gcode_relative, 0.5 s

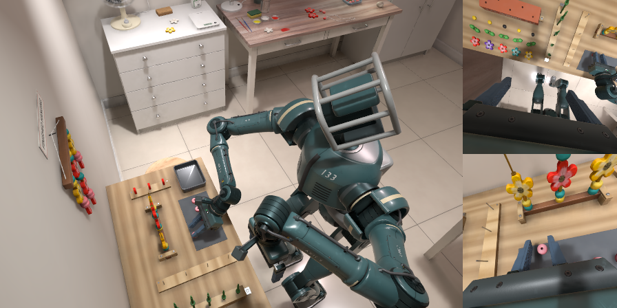R 522 -102 49, 71 -1 -71, -2 -100 -1, 31. L 416 206 369, 0 0 -100, 0 -100 0, 110. Base. Camera 633 484 1165, -27 -59 -76, -91 40 0

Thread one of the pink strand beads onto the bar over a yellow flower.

T1 G91 G1 X-1.1 Y0.4 Z-15.8
